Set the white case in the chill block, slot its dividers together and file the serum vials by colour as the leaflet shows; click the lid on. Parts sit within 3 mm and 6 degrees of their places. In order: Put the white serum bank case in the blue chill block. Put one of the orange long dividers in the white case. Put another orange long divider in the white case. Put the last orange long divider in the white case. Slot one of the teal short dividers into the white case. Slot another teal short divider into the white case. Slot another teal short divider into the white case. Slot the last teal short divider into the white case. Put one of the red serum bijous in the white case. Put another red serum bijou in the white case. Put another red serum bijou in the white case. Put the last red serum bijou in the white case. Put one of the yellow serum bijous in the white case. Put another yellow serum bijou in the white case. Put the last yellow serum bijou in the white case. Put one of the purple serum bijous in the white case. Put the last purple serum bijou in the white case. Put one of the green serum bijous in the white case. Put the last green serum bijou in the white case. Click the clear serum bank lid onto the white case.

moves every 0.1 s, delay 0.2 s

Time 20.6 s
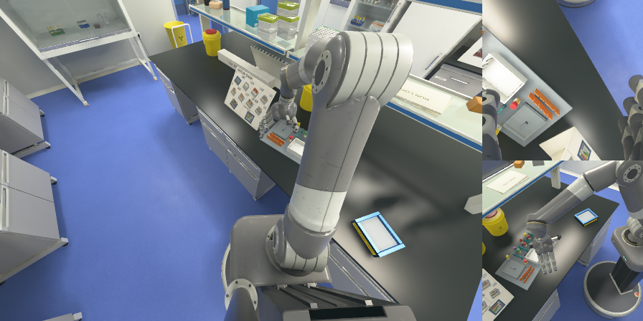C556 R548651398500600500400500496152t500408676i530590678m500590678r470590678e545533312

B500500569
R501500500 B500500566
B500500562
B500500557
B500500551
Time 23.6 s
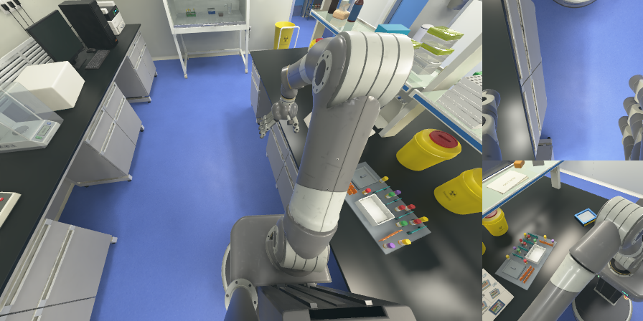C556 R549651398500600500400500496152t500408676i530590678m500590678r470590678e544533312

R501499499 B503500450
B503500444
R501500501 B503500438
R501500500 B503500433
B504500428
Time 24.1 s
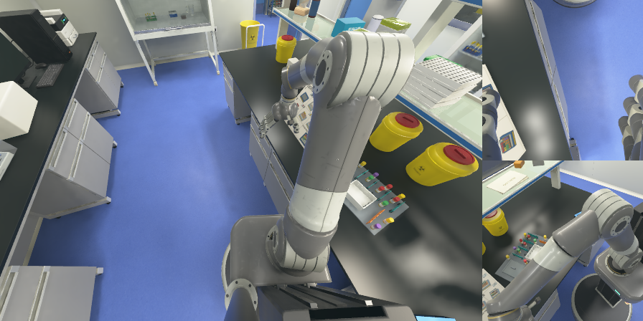C556 R549651398500600500400500496152t500408676i530590678m500590678r470590678e542533312

B505500424
B505500422
R501500500 B504500421
B504500420
B504500420
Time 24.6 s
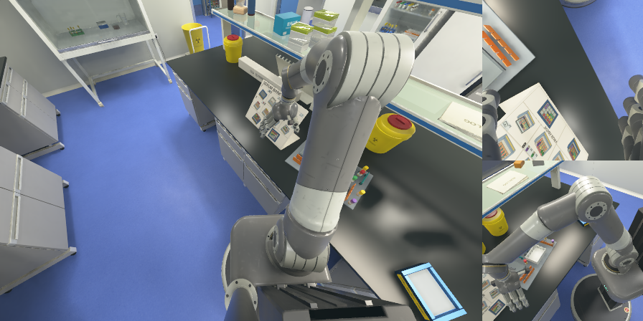C556 R550651398500600500400500496152t500408676i530590678m500590678r470590678e544533312

B504500422
B505500424
B505500428
B504500433
B503500438
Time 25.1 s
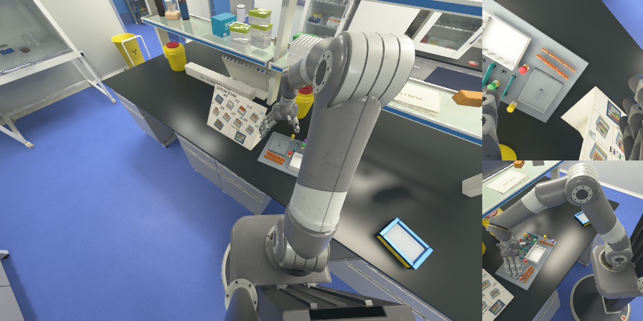C556 R550651398500600500400500496152t500408676i530590678m500590678r470590678e542533312

R499499499 B503500444
B503500451
B502500459
R499500500 B502500466
B502500475
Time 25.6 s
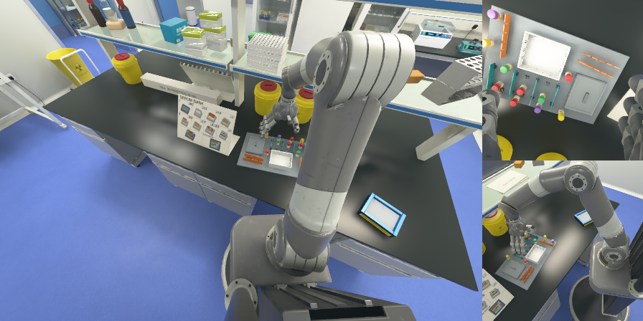C556 R549651398500600500400500496152t500408676i530590678m500590678r470590678e544533312

B501500484
R498500500 B500500493
hold
hold
hold
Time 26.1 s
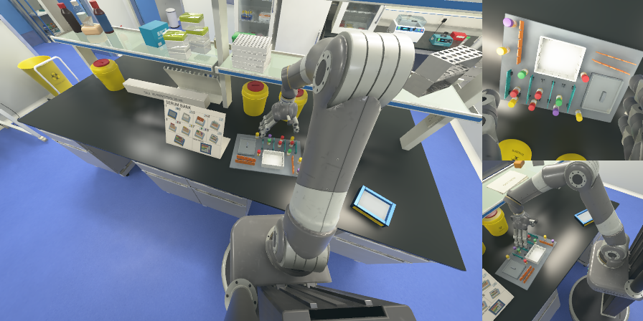C556 R549651398500600500400500496152t500408676i530590678m500590678r470590678e544533312

hold
hold
Ri500501499r500501499
Ri500509496r500509496
Ri500517491r500517491
Ri500523487r500523487
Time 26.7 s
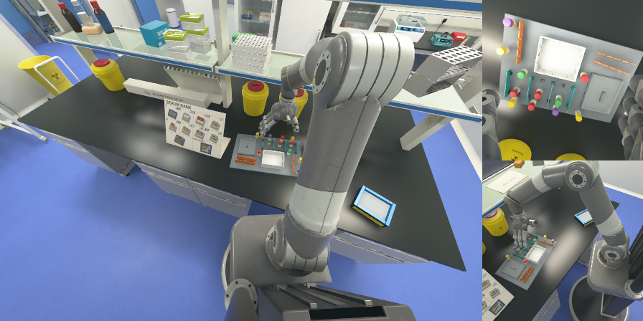C556 R549651398500600500400500496152t500408676i530592677m500590678r470592677e544533312

Ri500519488r500519488
Ri500516489r500516489
Ri500510492r500510492
Ri500507495r500507495
Ri500505496r500505496
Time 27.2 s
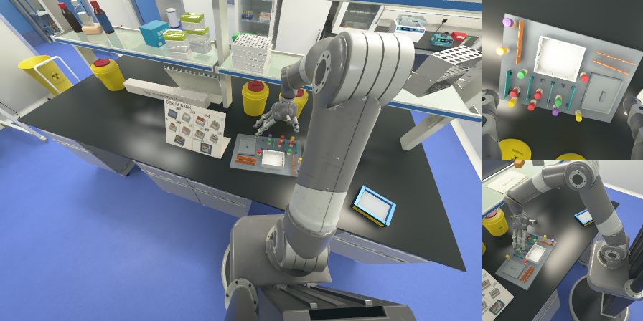C556 R549651398500600500400500496152t500407676i530618662m500590678r470618662e544533312

R500502500500502500500t500507500i500504497m500494500r500504497
R500506500500508500500t500512500m500488500
R499509500500514500500t500511500m500489500
R499511500500517500500t500510499m500490499
R499512500500517500500t500507499m500497499
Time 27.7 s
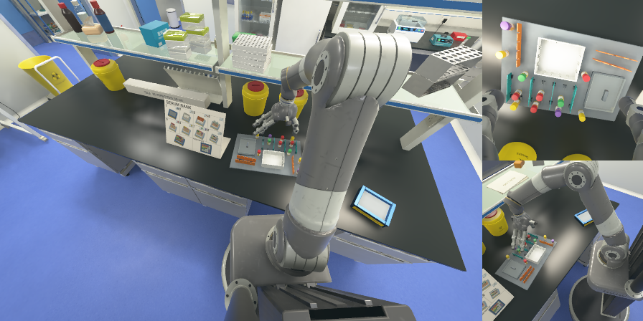C556 R549653398500600500400500505142t500416677i530625657m500581679r470625657e543534312

R500513500500517500500m500496500
R499512500500518500500t500501501i500498502m500491501r500498502
R499512499500518500500t500497500i500500501m500498500r500500501
R499512499501517500500t500501501m500494501
R499513499501518500500t500502499m500503499
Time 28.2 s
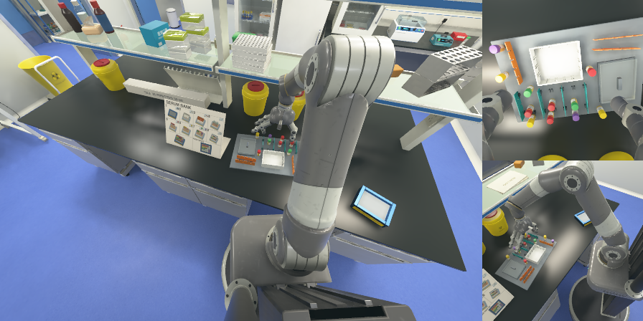C556 R548660398500600499408500538124t500423676i530624657m500571679r470624657e542536316

R500512500500518500500
R499512500500517500500
R500512500500517500500i500501499r500501499
R499512499500518500500
R499512500500518500500
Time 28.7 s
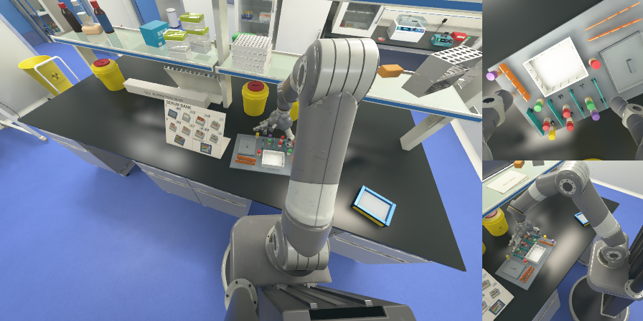C556 R548667398500600500429500570125t500425676i530624658m500573678r470624658e539538320

R499513500500517500500i500502498r500502498
R499513500500517500500
R500512499501518500500
R500512499501518500500
R500513499500517500500
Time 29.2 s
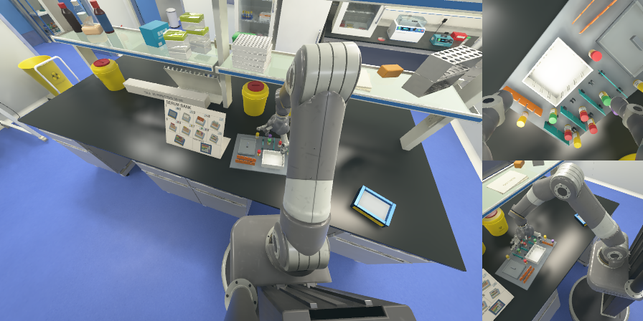C556 R547674398500600500454500589125t500425675i530623659m500573678r470623659e537540323

R499513500500517500500
R499514500500518500500
R499516500500517500500
R499518500500517500500
R499522500500517500500
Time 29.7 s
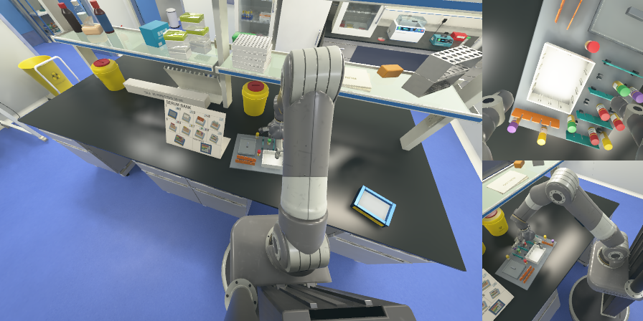C556 R547681397500600500488500599125t500425675i530623659m500573678r470623659e534544327

R499527500501515500500
R500530500501512500500
R500526500500507500500
R500518500
R500508499
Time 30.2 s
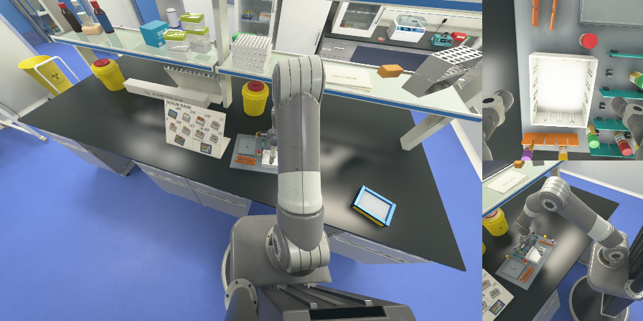C556 R547696397500600499516501599125t500425675i530623659m500573678r470623659e531551334

hold
hold
hold
R500507500
R501514499
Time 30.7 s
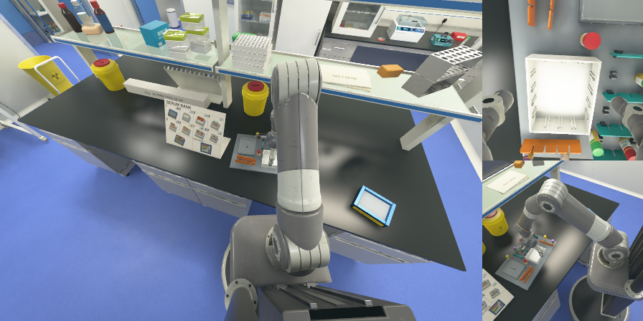C556 R547699397500600500516500599125t500425675i530623659m500573678r470623659e531553337

R501519499
R500520500t500505500i500502498m500495500r500502498
R499518500t500512500m500488500
R500514499t500504501i500501499m500494501r500501499
R500507499i500502498m500497500r500502498
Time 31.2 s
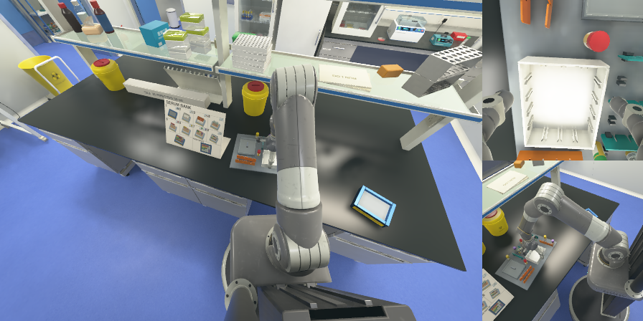C556 R547708397500600499516501599116t500429675i530622659m500568678r470622659e532559341

R500502500t500505500m500496500
R500500500t500501500i500502498m500491500r500502498
Rt500508501i500499501m500482500r500499501
Rt500511501i500495504m500476500r500495504
R500498500t500512501i500492506m500479500r500492506
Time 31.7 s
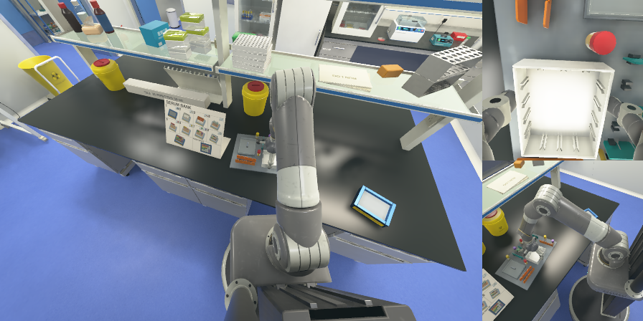C556 R547710397500600500516500599107t500432676i530621660m500562678r470621660e532560342

R500490500t500517501i500491506m500477499r500491506
R500480500t500518500i500492506r500492506e494487490
R501468499t500515500i500492505m500480499r500492505
R502462498t500513500i500492505m500481499r500492505
R515467492500502500500t500511500i500496502m500482499r500496503
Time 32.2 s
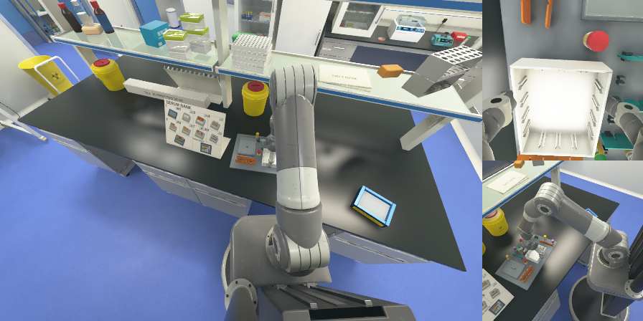C556 R547704397500600500516500599104t500432676i530611668m500560678r470611668e531558340

R529477484500504500500t500510501i500495503m500484500r500495503
R540487478500505500500i500495503m500485500r500497502
R543493476499505500500t500509501m500486500r500502499
R544497475499505500500m500487500
R545499474499506500500i500499500
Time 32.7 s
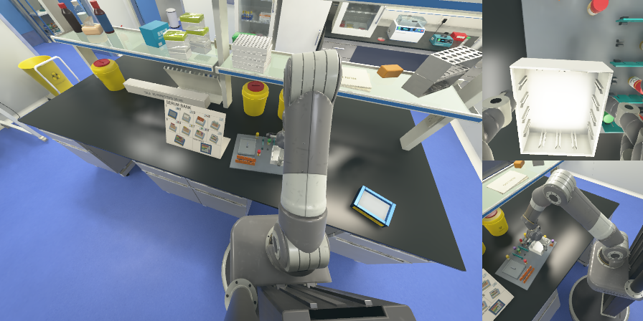C556 R561691389500600501522499598105t500432676i530601674m500560678r470599676e536547330

R546499474500506500500t500511501m500486500
R546499474500506499500t500515501m500479499
R546500474499506499500t500517501i500498501m500477499
R546500473499506500500i500497501m500476498
R546499474500506500500
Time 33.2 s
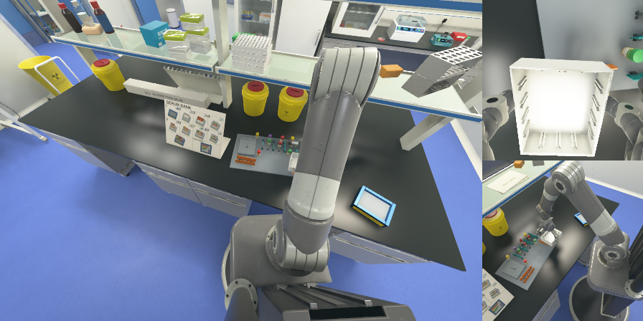C556 R586690375500600500532500595104t500432676i530599674m500560678r470606672e549543326

R546499474500506499500i500497501
R546500474500506499500t500516500i500498501
R546500474500505500500
R546499474500505500500
R546499474500506500500
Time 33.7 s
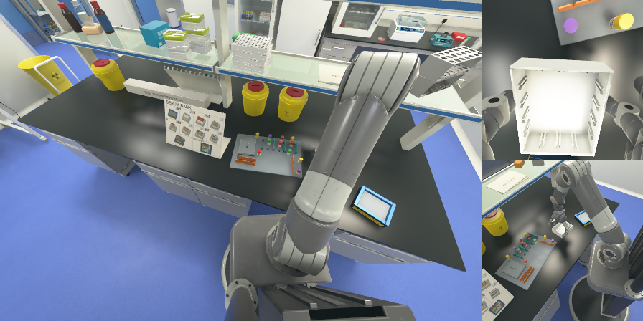C556 R614690359500600500544500590104t500432676i530595676m500560678r470606672e566544321

R545500474500506499500
R546500473500506499500e522509496
R546499474500506500500
R545500474500506500500
R546500473500506499500
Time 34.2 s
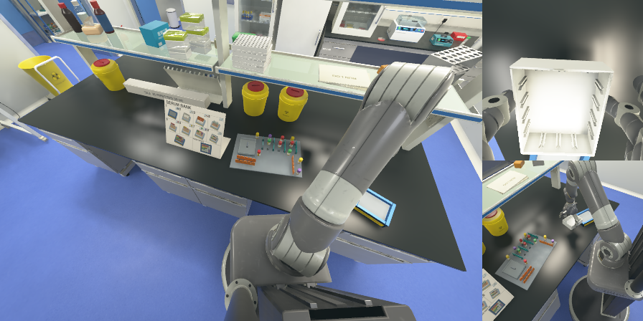C556 R637690345500600500553500585104t500433676i530595676m500560678r470606672e576547318

R545500474500506499500
R544500475500505499500
R542502476500505499500
R539504478500505500500
R534506481500505500500
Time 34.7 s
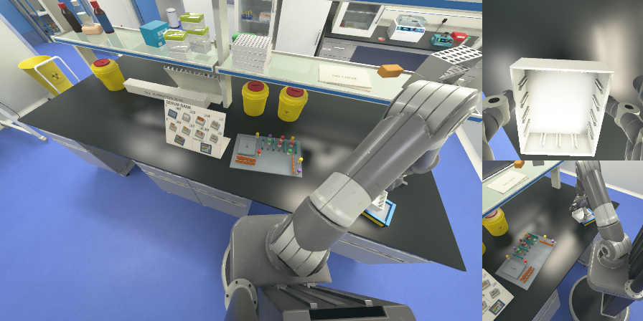C556 R665691330500600500562500578104t500433676i530595676m500560678r470606672e594555313

R524509486500503499500
R514511492500502499500
R506507497
hold
hold
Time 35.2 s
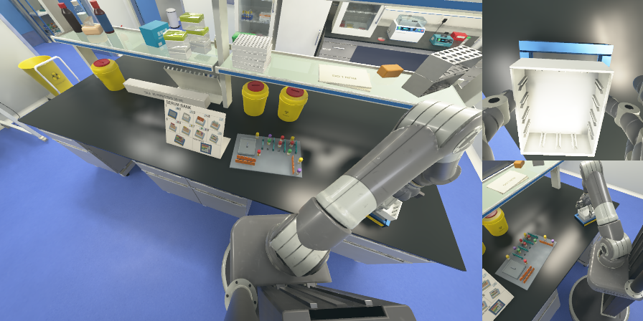C556 R676695323500600500567500575104t500433676i530595676m500560678r470606672e602562312

hold
R499506502499499498500
R498512505498499497500
R497514505498500497500
R498512503498500498500
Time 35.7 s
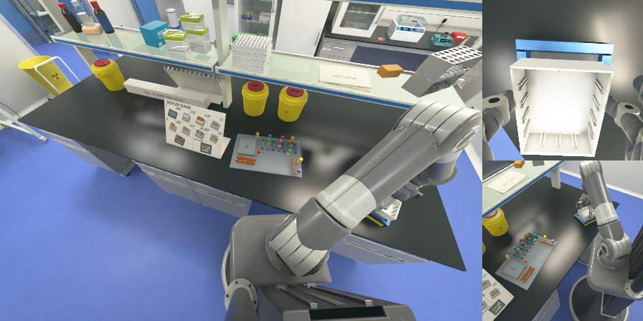C556 R676698324502600499566500575104t500433676i530595676m500560678r470606672e602563314

R499512501
R500512501t500512500m500482499
R500507500t500504500m500494500r500501500
Rt500499500m500501500
Rt500498500m500502500
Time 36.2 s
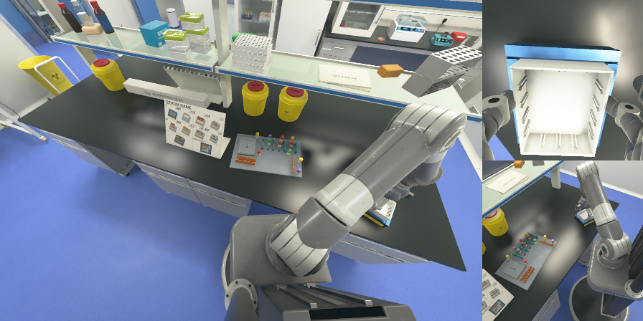C556 R676704325504600497566500575104t500432676i530595676m500560678r470606672e602567316

Rt500497500m500503500r500500501
Rt500496500m500504500r500498502
Rt500492500i500515492m500511500r500508494
Ri500517491m500509500r500508494
Rt500497500i500517490r500515488
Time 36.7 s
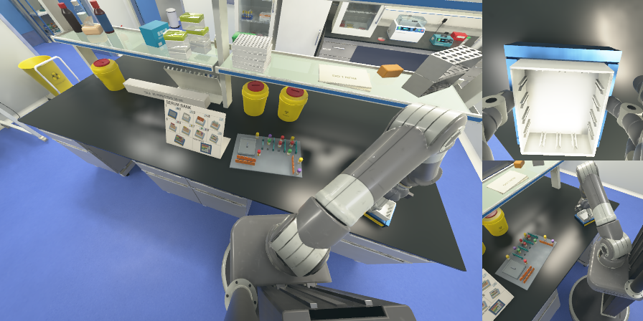C556 R676704325504600497566500575116t500427676i530597675m500566678r470606672e603567316

Rt500501500i500515489r500512491
Ri500513490r500510492
Ri500511492r500506495
Ri500506495
Rr500503497
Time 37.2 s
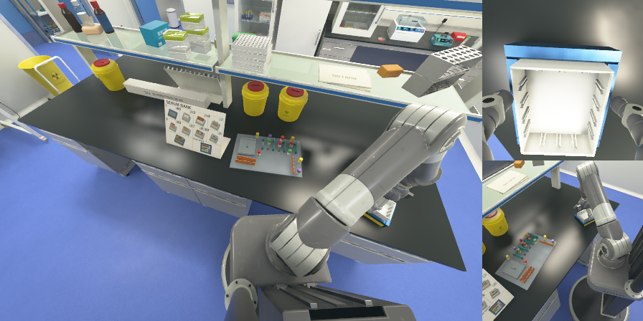C556 R676704325504600497566500575124t500425676i530620661m500572678r470623659e603567316

Ri500501499
R500498500i500504497
R500490500r500504496
R498482501i500502498
R488478505501499500500
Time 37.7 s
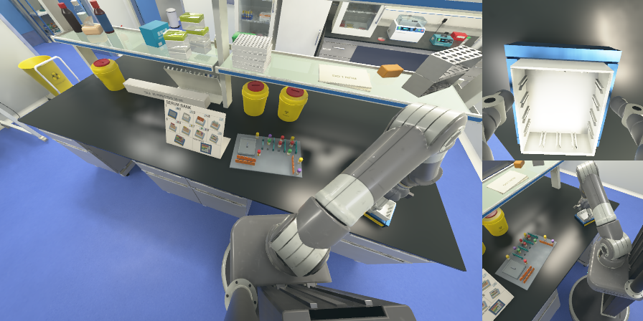C556 R676704325504600497566500575123t500426676i530624658m500572678r470622660e603567316

R476479508501498500500t500504500m500496500r500503497
R468484511501497499500t500512500m500488500
R463491514501497499500m500488500
R460496515501497500500m500488500r500503497
R459498515501497500500t500505500m500488500
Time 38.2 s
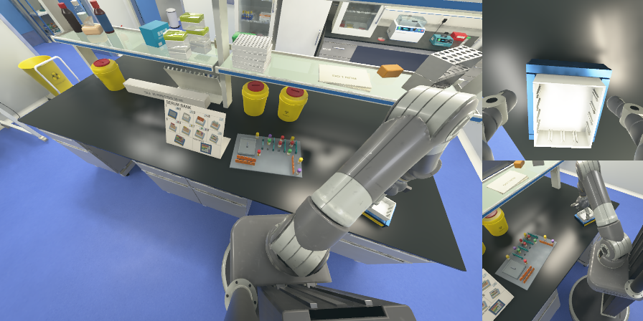C556 R663693330506600500563497578106t500434676i530625657m500563678r470621660e591554315

R458499515502496499500t500504500m500488500
R458500516502496499500t500506500m500488500
R458500516501497500500t500508500m500488500
R458500516501497500500t500509500m500488500
R458500516502496500500t500509500m500488500
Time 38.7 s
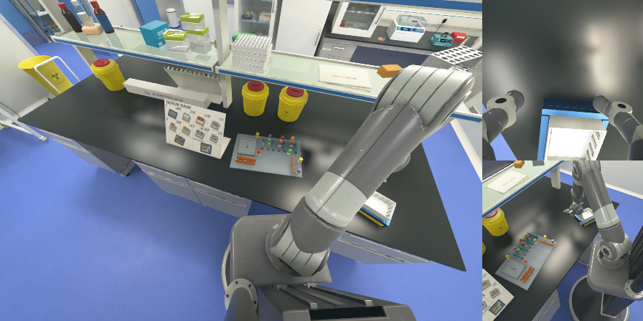C556 R639693339507600503558493581082t500441676i530625657m500546678r470621661e578545315

R458500515502496500500t500509500m500488500
R458500515502496500500t500511500m500488500e476492503
R457500516502496500500t500512500m500488500e476492503
R458500516502497499500t500512500m500488500e478493501
R459500515502497499500t500512500m500488500e479494500
